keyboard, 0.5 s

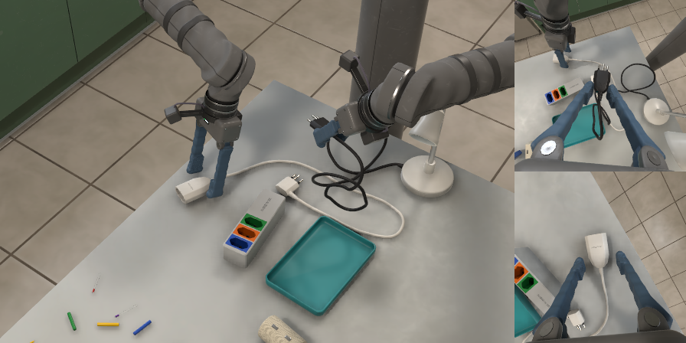R -84 1240 1132, -19 96 -19, -53 6 85, 65. L 146 1061 1076, -35 81 48, 88 11 46, 27. Camera 1269, 1 73 68, 100 -1 0

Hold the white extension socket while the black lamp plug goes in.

R> f3 s1 x44 L> x27
